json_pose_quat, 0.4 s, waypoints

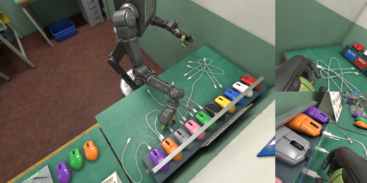R 462 -565 46, 37 -21 -90, -49 -87 0, 10, tips 18 29 106, 17 65 108, 6 43 74, -10 40 66, -21 39 60. L 402 72 95, 50 -72 -47, -82 -57 0, 10, tips 17 -29 106, 17 -65 108, 6 -43 74, -10 -40 66, -21 -39 59. Base. Camera 408 -801 855, -24 42 -87, 91 41 -5
{"right": {"position": [0.462, -0.565, 0.046], "rotation": [0.056, 0.943, -0.249, 0.213], "gripper": 0.010, "thumb": [0.018, 0.029, 0.106], "index": [0.017, 0.065, 0.108], "middle": [0.006, 0.043, 0.074], "ring": [-0.010, 0.040, 0.066], "little": [-0.021, 0.039, 0.060]}, "left": {"position": [0.402, 0.072, 0.095], "rotation": [0.239, 0.761, -0.398, 0.454], "gripper": 0.010, "thumb": [0.017, -0.029, 0.106], "index": [0.017, -0.065, 0.108], "middle": [0.006, -0.043, 0.074], "ring": [-0.010, -0.040, 0.066], "little": [-0.021, -0.039, 0.059]}, "base": [0.000, 0.000, 0.000]}

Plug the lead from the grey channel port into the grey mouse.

{"right": {"position": [0.382, -0.521, 0.095], "rotation": [0.030, 0.964, -0.147, 0.221], "index": [0.017, 0.065, 0.107], "middle": [0.006, 0.044, 0.074], "ring": [-0.010, 0.040, 0.065]}, "left": {"rotation": [0.239, 0.761, -0.397, 0.454], "middle": [0.006, -0.044, 0.074]}, "base": [0.000, 0.000, 0.001]}
